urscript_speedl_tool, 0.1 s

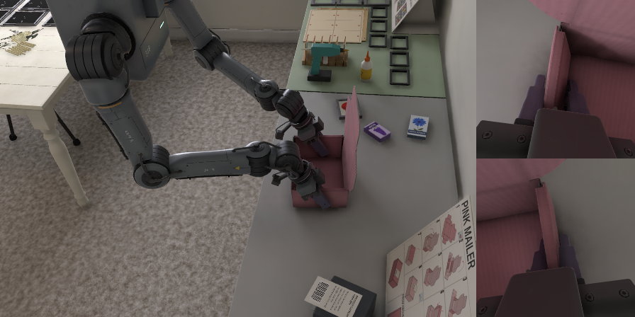R 144 1105 963, 50 86 -5, -10 0 -100, 13. L 167 1099 1184, 50 86 -6, -11 -1 -99, 30. Base. Camera 1131, -7 68 73, 99 10 0

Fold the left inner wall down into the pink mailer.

speedl(in_tool([0.000, 0.000, 0.000, 0.00, 0.00, 0.00]), a=5) # right
rq_move(237) # right
speedl(in_tool([0.000, 0.000, 0.000, 0.00, 0.00, 0.00]), a=5) # left
rq_move(233) # left
set_base([0.000, 0.000, 0.00])
